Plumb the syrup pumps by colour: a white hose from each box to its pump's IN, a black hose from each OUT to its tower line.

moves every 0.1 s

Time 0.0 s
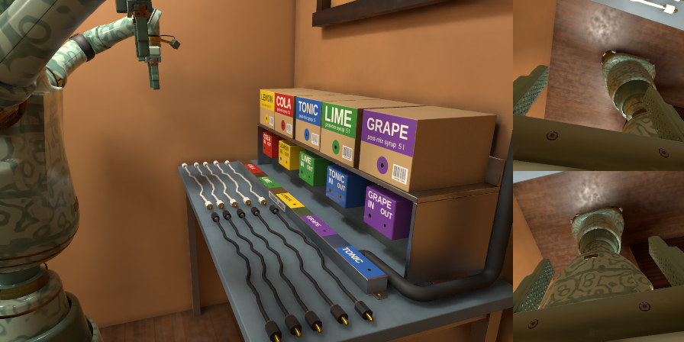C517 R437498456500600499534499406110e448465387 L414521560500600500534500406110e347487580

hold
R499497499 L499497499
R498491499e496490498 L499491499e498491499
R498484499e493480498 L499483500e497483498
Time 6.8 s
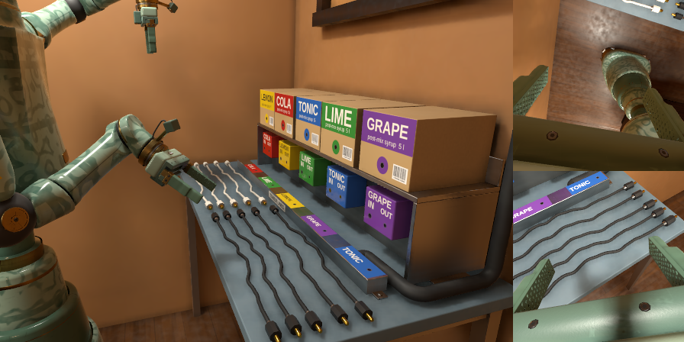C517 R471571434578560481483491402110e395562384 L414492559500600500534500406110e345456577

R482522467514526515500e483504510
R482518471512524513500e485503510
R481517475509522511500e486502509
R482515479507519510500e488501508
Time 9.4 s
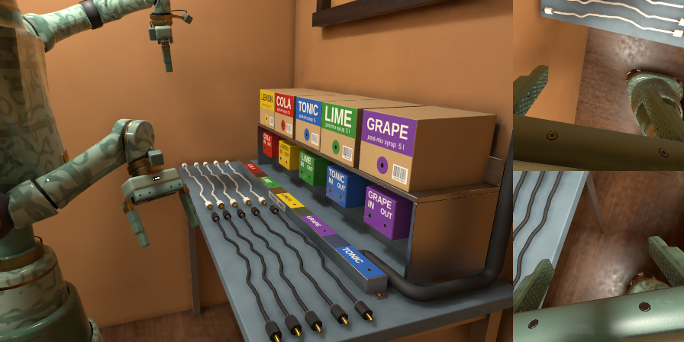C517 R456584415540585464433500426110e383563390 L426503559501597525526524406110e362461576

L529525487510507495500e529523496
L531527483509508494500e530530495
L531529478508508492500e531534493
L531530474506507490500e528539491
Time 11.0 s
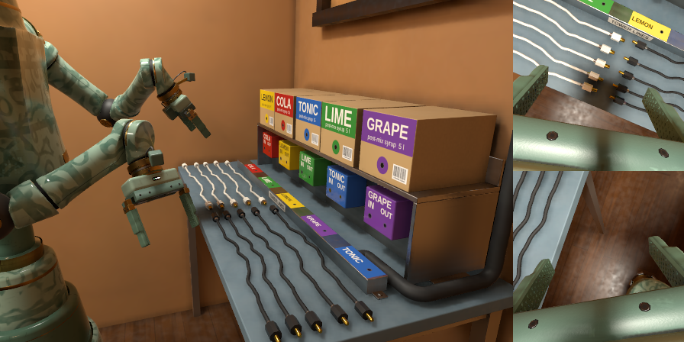C517 R456584415540585464433500426110e383563390 L456553518550581530553498415110e378542543

L478528509493478496500e468538466
L472530513494477498500e466533466
L467530516496477499500e464528467
L464529518497477501500e465522469
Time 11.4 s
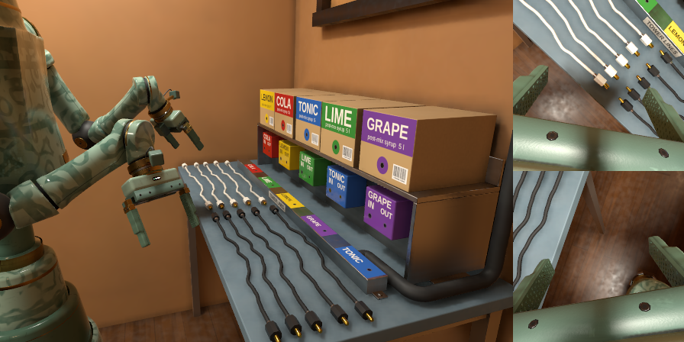C517 R457584415539585464433500426110e383564390 L447564523543582537575489435110e364556528

L462528518498478503500e467517470
L460526517500480504500e469513472
L462522514501482504500e472509475
L464520512501484504500e476507478
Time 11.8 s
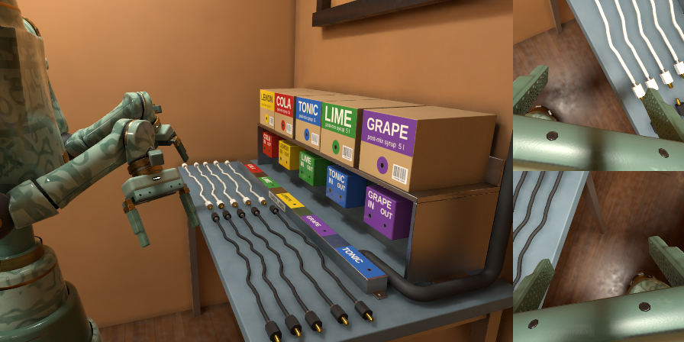C517 R457584415540585464433500426110e383563390 L428577532524585547594492466110e350562516

L467517511502486505500e479505481
L471513509502489504500e483503484
L476509506501491503500
L483506504501494503500
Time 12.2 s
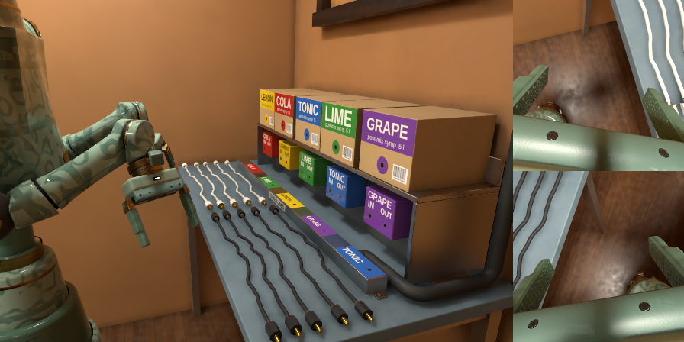C517 R456584415540585464433500426110e383564390 L415583536511585552599498483110e342563509

L491503502501497502500
L496501501
hold
L500500500
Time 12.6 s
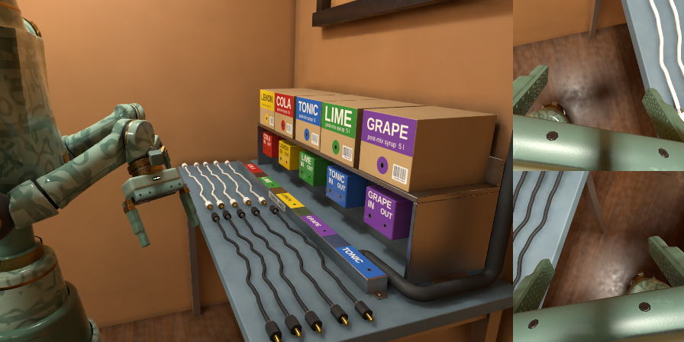C517 R456584415540585464433500426110e383564390 L412584536508585552599500486110e340564508

hold
hold
B502497500
B507492499
B513486498
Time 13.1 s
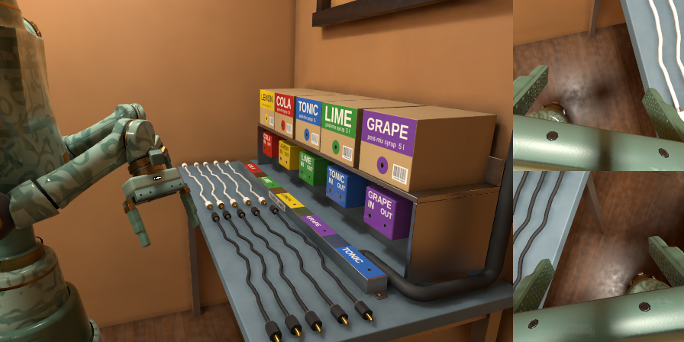C517 R458584414540584464433500426110e385564389 L413584536508585552599500485110e342564507

B518480498
B523474498
B526469497
B529466496
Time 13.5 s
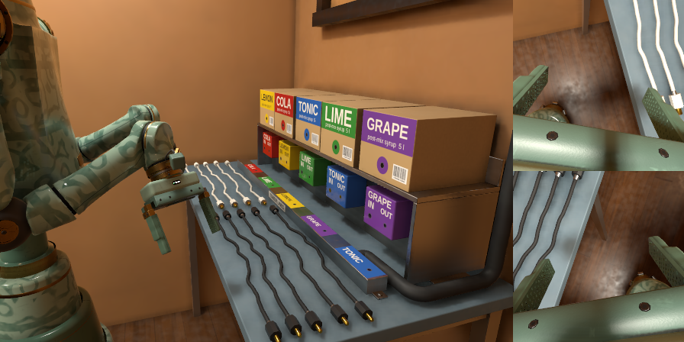C517 R470584406539585464433500426110e397564382 L427584528508585552599500485110e355564501

B531464496
B533462496
B534461496
B533463496
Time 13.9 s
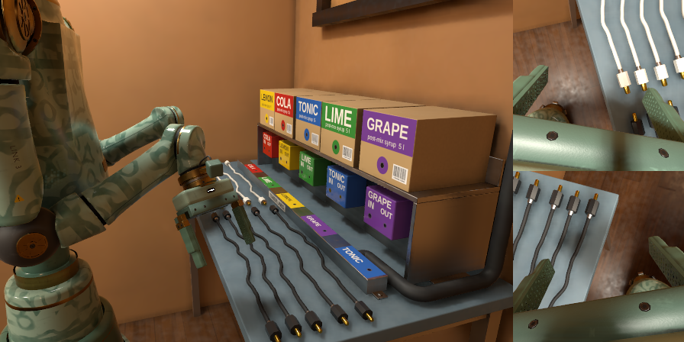C517 R489584394539585463432500427110e415564371 L447584517509585552599500483110e374564490

B531465496
B529467496
B526470497
B522475498
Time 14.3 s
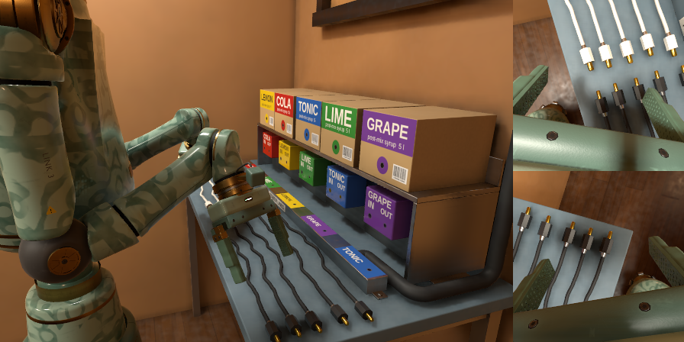C517 R503584384538585463431500428110e431564361 L463584507509585552598500482110e392564481

B517481498
B511487498
B506493499
hold
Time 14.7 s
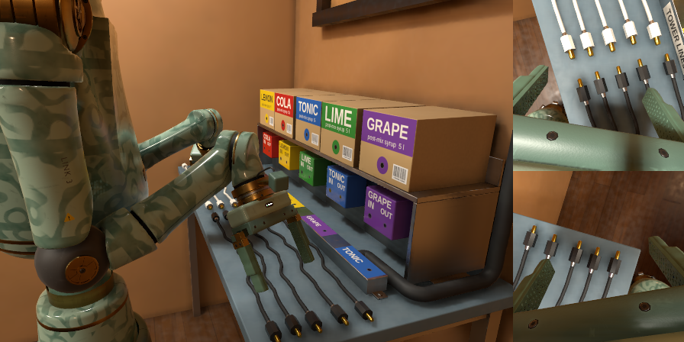C517 R512584378538585463431500428110e437564357 L472584502510585552598500482110e399564476

hold
hold
hold
hold
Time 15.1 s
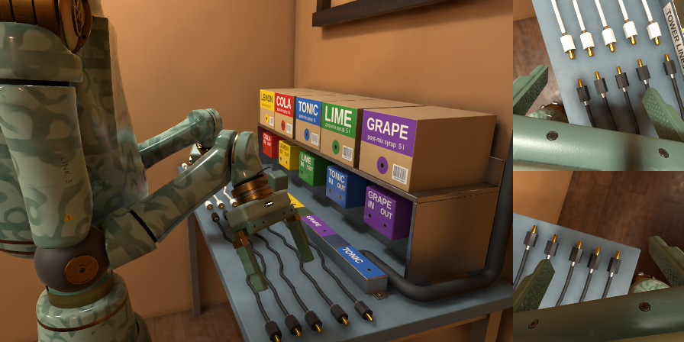C517 R512584379538585463431500428110e437564357 L472584502510585552598500482110e399564476

R506502503500503500469 L507502501500498500469
R513505507500506500460 L515505502500495500460
R523509512500510500460 L526509504500491500460
R531512516500513500460 L535511505500487500461
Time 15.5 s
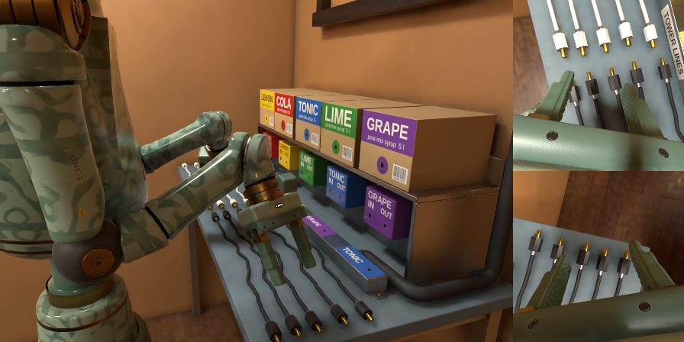C517 R517587381535585460424500434068e443563363 L478587503506585553599500489052e407563475

R536513518500515500463e538491529 L541513505500486500500e548491498
R537514518501515500500 L542514505500487499500e548487504
R536516517501512499500 L542516507500489499500e545484508
R535518515501509499500 L541518510500492499500
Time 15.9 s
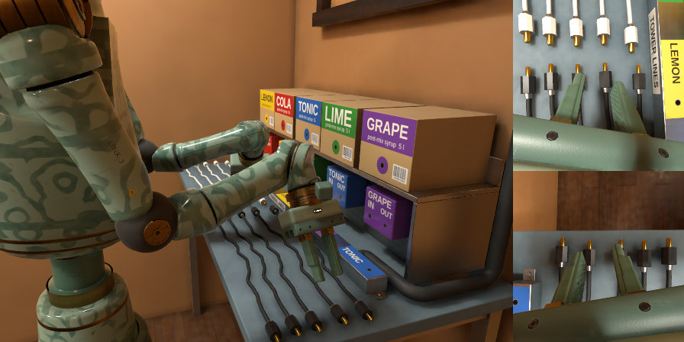C517 R533593389525585453412499452031e460558375 L496593505495585553600501509031e427558475

R534520512501506499500 L540519511500495499500
R531519510501504500500 L537519511500497499500
R524515507500503500500 L528515510500498499500
R516510504 L518510507499499499500
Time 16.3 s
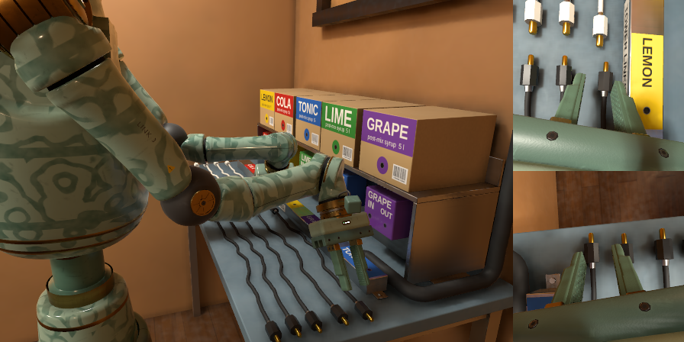C517 R546601394521585451409499459031e475549379 L511601510491584553599501515031e444548480

R507505502501500499500 L509504503
hold
hold
R500499500
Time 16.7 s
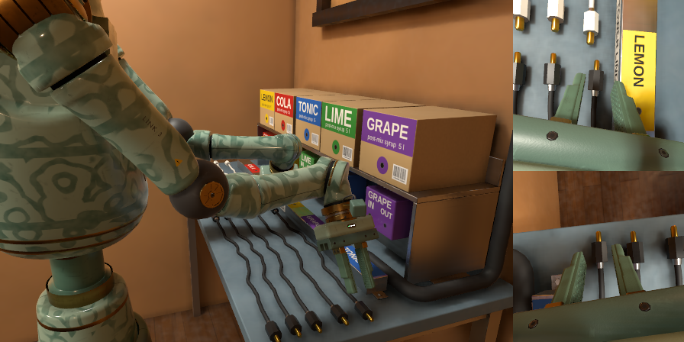C517 R548602394522585451409500459031e477548380 L514602511492585552599500516031e446546481

R500500500 L499501500
R501504499 L499506501
R501510498 L498511501
R502514498 L497516502
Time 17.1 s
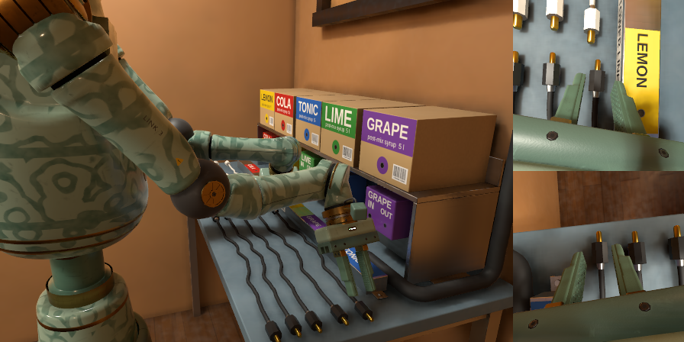C517 R548605394522585452409500459031e478547379 L513605511492585552599500515031e446546482

R502517498 L497519503
R501516498 L498517503
R501513498 L499513502
R501508499 L499509502
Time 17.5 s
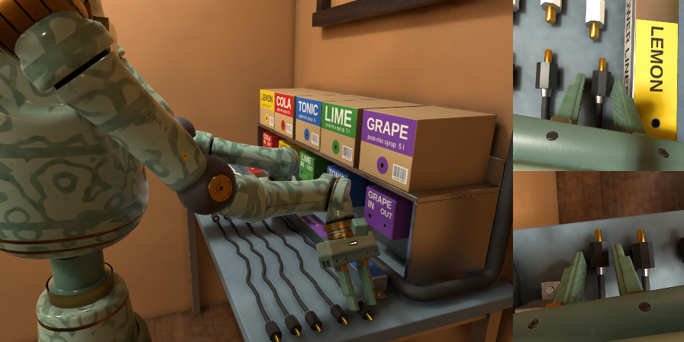C517 R549612393522585451409500459031e480546380 L513612512492585552599500516031e448545482

R500505499 L499506501
hold
hold
R499500500501500500469 L500499500500500500469
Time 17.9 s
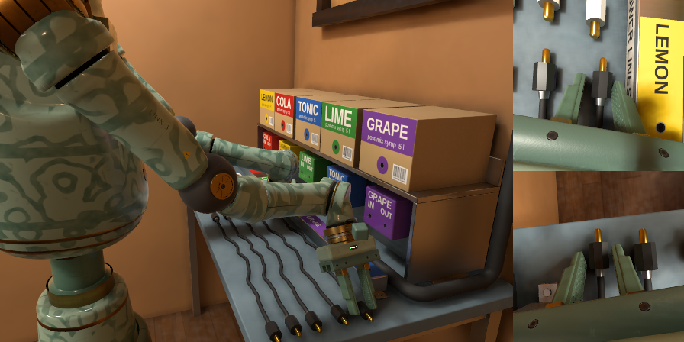C517 R549613393522585452409500459031e480545380 L512614512492585552599500515031e448545483

hold
R500500500500500500500
hold
hold
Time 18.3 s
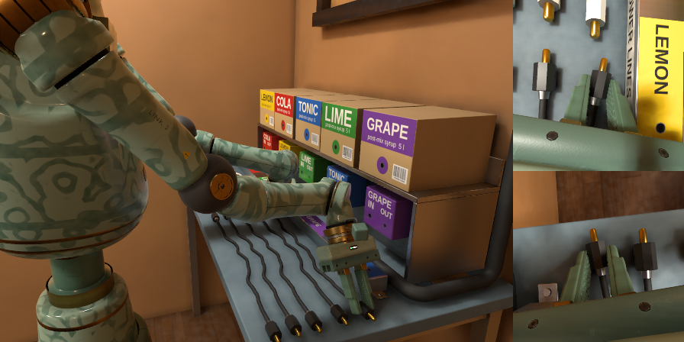C517 R549613393522585452409500459020e480545380 L512614512492585552599500516020e448545483

Le499500506
hold
R499499500 Le500498509
R499493500501498500500 L500493498499500499500
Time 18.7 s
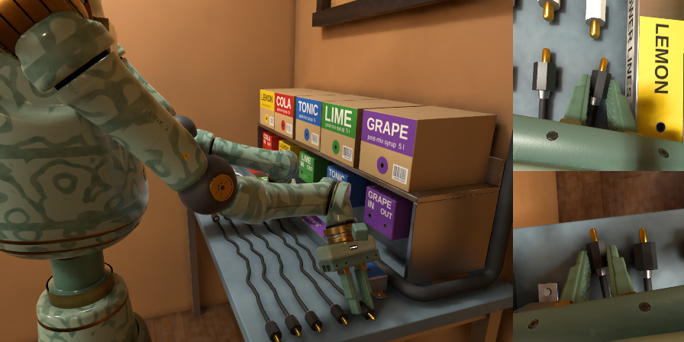C517 R549613393522585452409500459020e480546379 L513614512492585552599500515020e448544485

R499485502502495499500e491509489 L499485496497501498500
R494475503503491499500e483515484 L494476492494501497500
R489469503504488498500e476520481 L489470489492501496500
R485470503505486498500 L487472485490500495500
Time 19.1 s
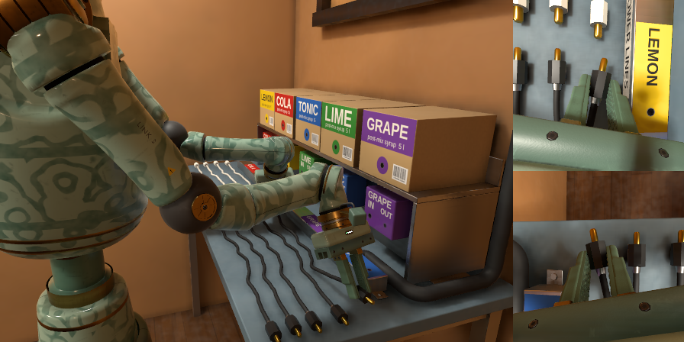C517 R547603394529587459415504448020e473552373 L511604509497589545599496514020e440550487

R483475504506485498500 L487476481489500494500
R485480505507485497500 L490482477487498494500
R489484506508486497500 L494487475485496494500
R490486508508486497500 L498490472484495494500
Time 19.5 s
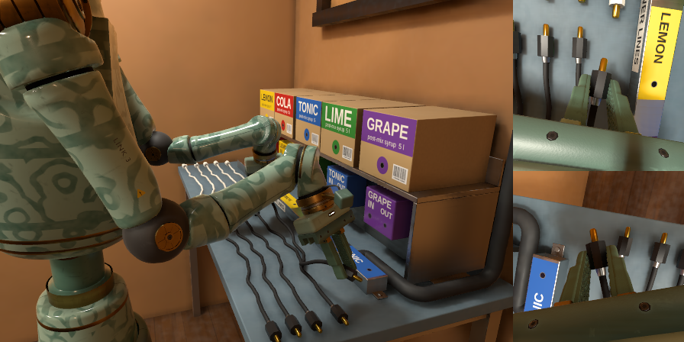C517 R541594396540588476429514431020e463558364 L506596500505596527598490518020e432555481

R491487509508487497500 L499490472484495493500
R491488509509487497500e492503477 L499490472484495493500
R491487509509487497500e494502475 L500490472483496493500
R490487508509487497500 L500490472484496493500e495502486
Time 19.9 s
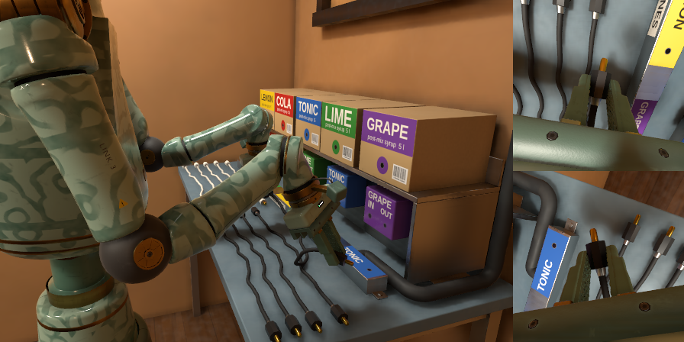C517 R537589400547588494442525422020e459560355 L506592489513599507595486527020e430557472

R490487509509487497500 L500489473484495493500e492503492
R490486509509486496500 L500489473483495493500e491503497
R490486509509486497500 L500489473483495493500e490504500
R491486509509487497500 L500489474484495493500e489504502
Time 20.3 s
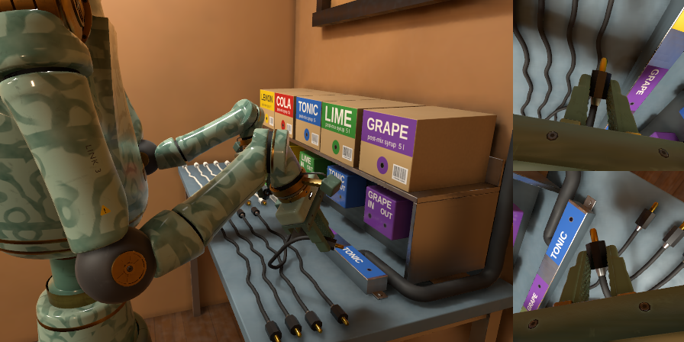C517 R533583403550585515461538416020e457559345 L506588478524596484591484537020e426558470

R493487509509487497500 L502489475484495493500e489504503
R500489510509487497500 L508490481484494493500e494502502
R509492511508487497500 L515492489485493493500
R520496512508487497500 L522495498486491494500
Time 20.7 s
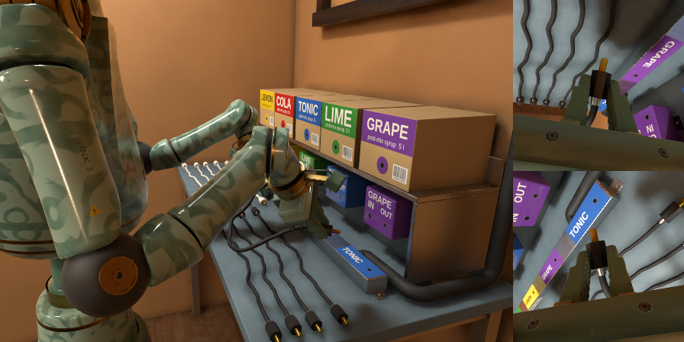C517 R532578408549579538482552416020e458557337 L510583468537586464585485551020e423559471

R528498513508488497500 L527497504486489494500
R531498512507488497500 L529497507486489493500
R530498512507488497500 L530498507487489493500e509497508
R529501515507488496500 L531500505487489494500
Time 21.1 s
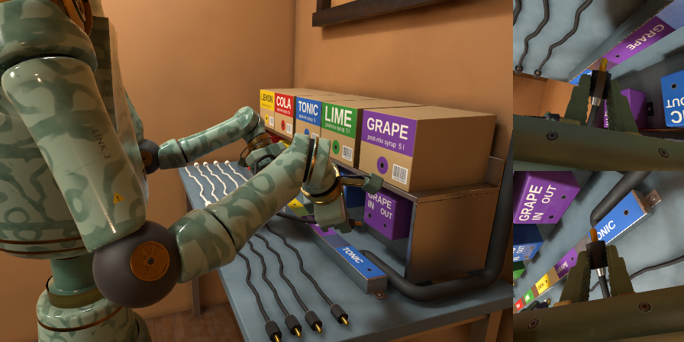C517 R543577413544573553497560420020e468553336 L520582470549575455576489564020e428558472

R527506519507488496500 L532504501488489494500
R523514526507488497500 L534511492489489493500
R519521533507489498500 L536518483489489493500e511494492
R515524534505492498500 L534520481491490495500e512494498
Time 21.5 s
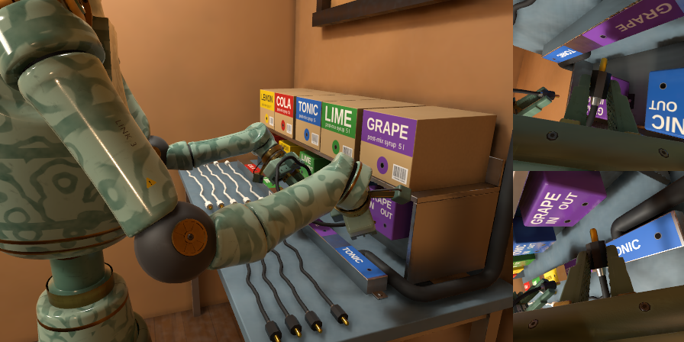C517 R555583425535563569516569429020e477550344 L537586467564559451562497578020e433555471

R512524532503494498500 L530520482494492496500e515492499
R508519525502496499500 L522516486497496497500
R505512516501498499500 L513510490499498498500
R501506507 L505505494
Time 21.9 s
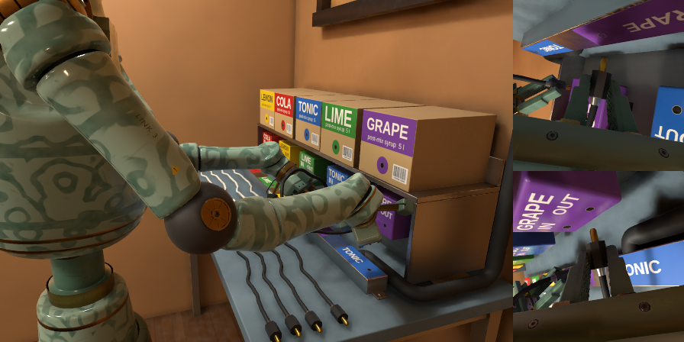C517 R559590435532560573521571433020e481548355 L547593462570553452557500582020e439552471

hold
hold
hold
R503498500 L497502500
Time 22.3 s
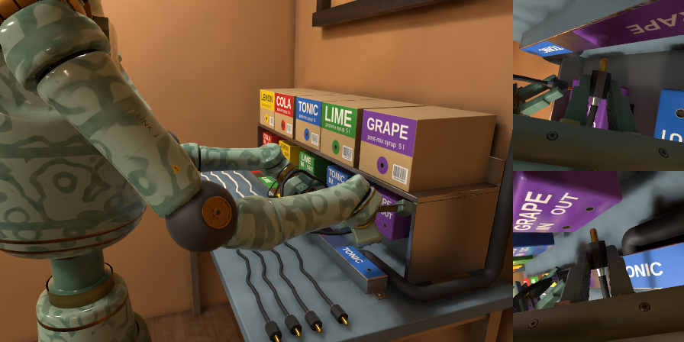C517 R559591436532560573522571433020e481548356 L547594461570553453556500583020e439552471

R506497499500499501500 L495505500
R510496498 L494508501499500500500
R512496498 L493511501
R511498500 L495511500
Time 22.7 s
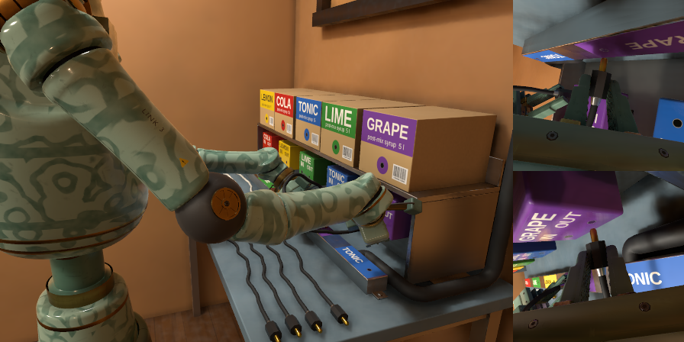C517 R563590435531560574522571433020e485546358 L545596461570553452556500583020e438553471

R511498502 L498510500
R511499503 L500510500
R511500504500501499500 L500511500500500501500
R514500505 L500515500501500502500
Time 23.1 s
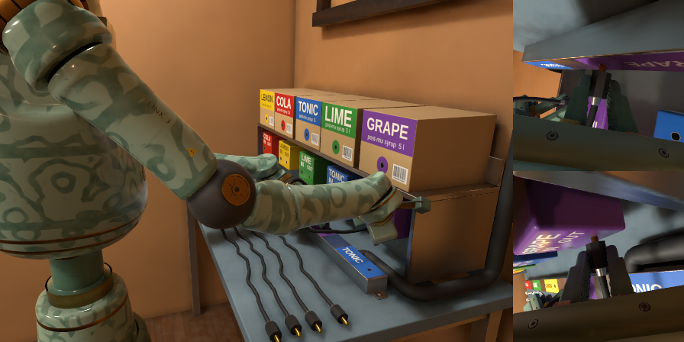C517 R567590436531560574522571433020e488543362 L545601461571552452556501583020e438552471

R516501506500502499500 L501517499
R518501507 L501518499
R517502508 L502519499
hold
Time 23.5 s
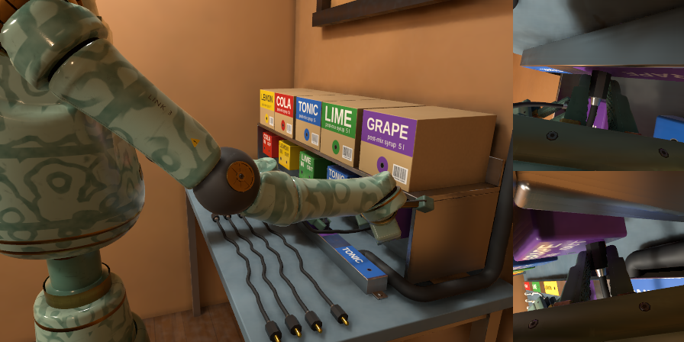C517 R569590437530561573522570432020e491540365 L545602461571551452556500583020e440551472

R514501506 L501515498
R508500503501502499500 L500508499
R501499500 L499501500500501502500
R500499499501501500500 L499499500
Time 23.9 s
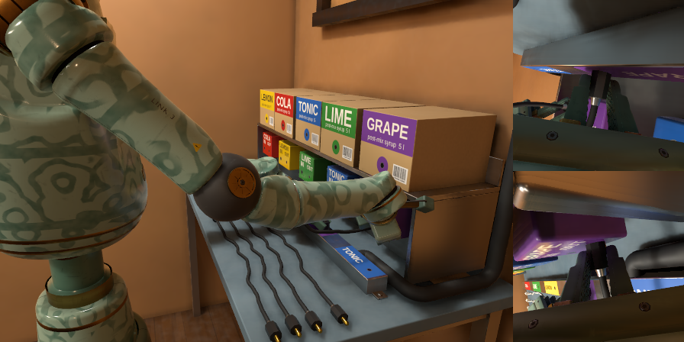C517 R568590437530561573522571433020e489542363 L545602461571552452556501583019e439552472

R500499500500501500500
hold
hold
R500499500500501499511 L499499501500500500511
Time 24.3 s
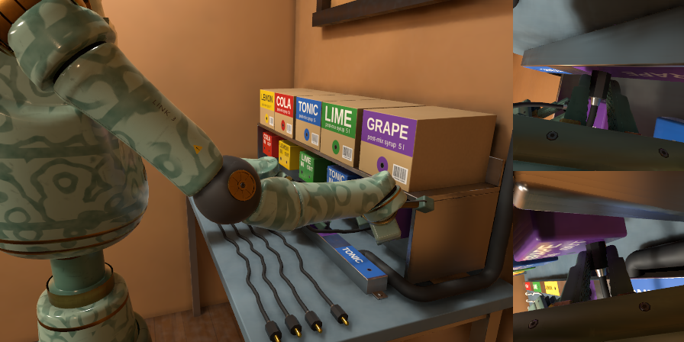C517 R568590437530561573522571433020e489542363 L545602461570552452556501583019e439552472

hold
R500500500500500500500
R500500499
R500499499 L499499500
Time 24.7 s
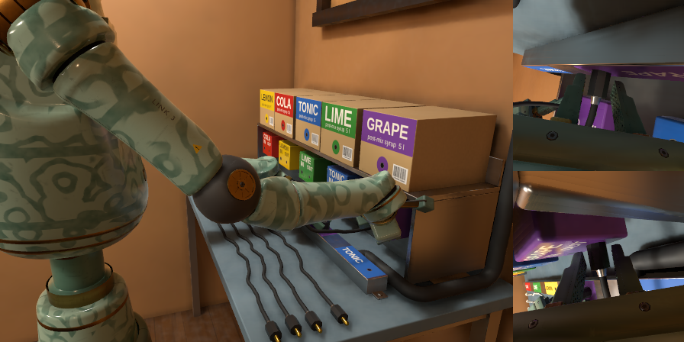C517 R569590437531560573522571433031e489542363 L544602461570552451556501583030e438552472

R497495494500501500500 L494496503501500500500
R495489487499502500500 L487492508502501501500
R490483477498504501500 L479484513504504502500
R484478470496506502500 L473477517506507503500
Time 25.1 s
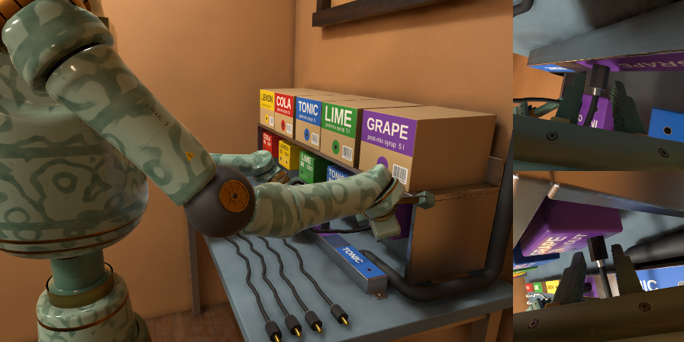C517 R567586431533562571519570431031e486544355 L539599464568555452558499581030e433555472

R479478467495509502500 L470473518509509505500
R477479468494511502500 L470472517511511507500
R476484472493512503500 L473477513513511507500
R476489477493512503500e482507482 L475485508514511507500
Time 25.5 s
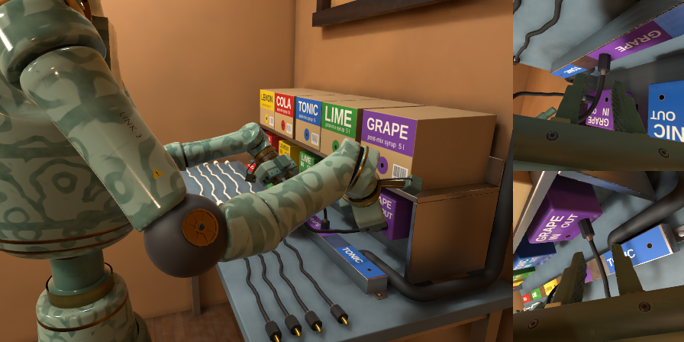C517 R557577418541569560506563423031e479548339 L527588471556568453570492571030e427558477

R475495483493513504500 L478493502514511507500
R475500487492513504500 L480499499514511507500
R475501489492513503500 L481501497514511507500
R474501489492513503500 L481502497514510506500
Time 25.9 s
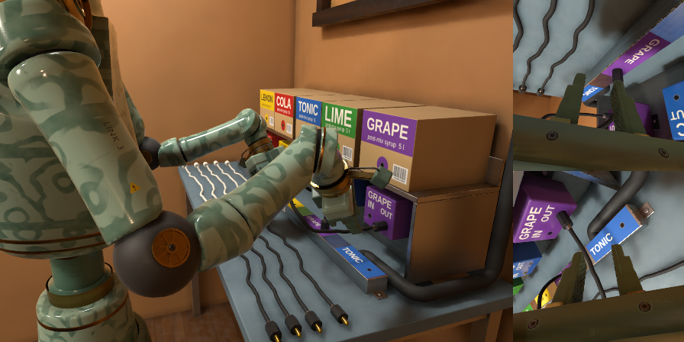C517 R546576411547577543487555417031e471551336 L518586471542582461581486557030e426558480

R474502489492513503500 L481502497514510506500
R474502489492513504500 L480501497514510507500
R474502489492513504500 L481501498514509507500
R475504488492514503500 L481502500515509506500
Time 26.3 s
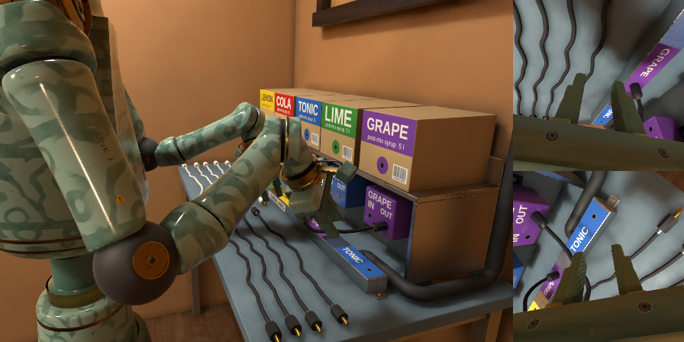C517 R535576406550583525469544416031e465555339 L510587470529592475590483541030e425558480

R478509487491514504500 L483503509515507507500
R481514486491515504500 L485504519515505508500
R485520485491515504500 L488505529516502508500
R487525484490515504500e487507513 L489506535517500508500e503500497
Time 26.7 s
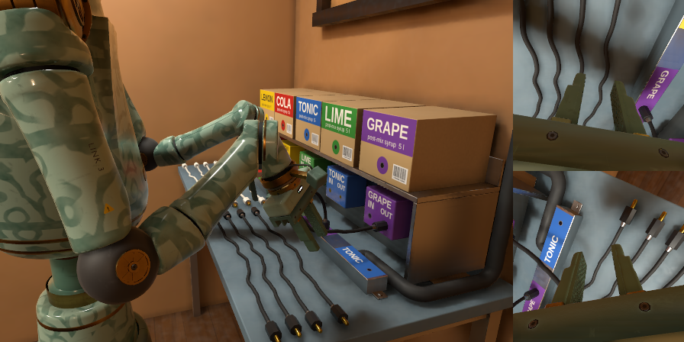C517 R527582400549587504449532420031e457559345 L503589477517598495594485530030e425558481

R488526483490516504500e489505513 L490506539517499508500e504500490
R489525483491516504500 L490506539516500508500e504500491
R490525484491516504500 L490506539517500508500e503499498
R492524486491515504500 L490507538517500508500e502498508
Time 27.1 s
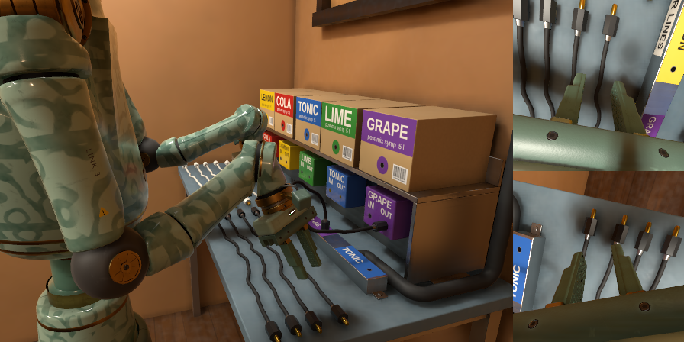C517 R523593392541589480429518432031e452562351 L499592494506598519596489528030e426558478

R501520490491515504500 L494510531517501508500e503497516
R513516496491515503500 L498513524516503509500
R524511503491514503500 L503517515515504509500
R530506507492513503500 L506518509513505508500
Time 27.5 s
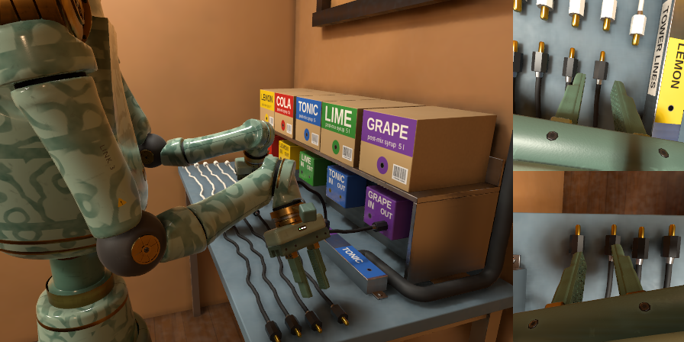C517 R526601390531587463416507446031e458560364 L497597504495592540597495523030e429556484

R526502507495510502500 L505515505510505506500
R518500506497506501500 L503510503507503503500
R509499503499503501500 L502504501503501501500
hold
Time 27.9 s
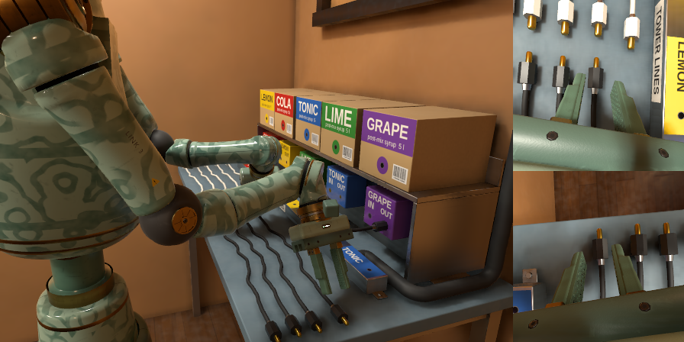C517 R536602393522585452410500457031e467555373 L499603507491585552598500517030e432555486

hold
R500500500
hold
R500501500 L499501500
R500505498 L499505502
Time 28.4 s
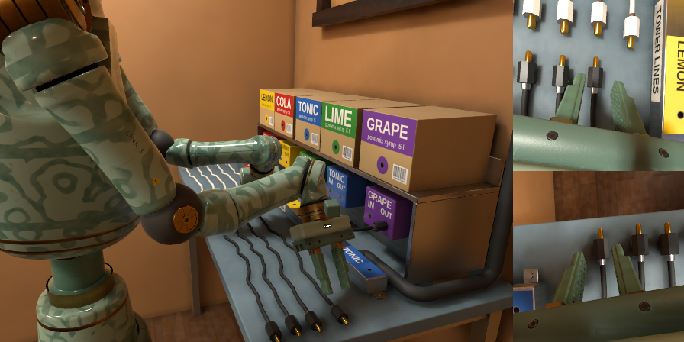C517 R536602393522585453410500457031e467555373 L499603507491585552598500517030e432555486

R501510496499500499500 L498510503
R501516495 L498515505
R502519495e506499491 L497518506
R501517496e506498492 L498517505
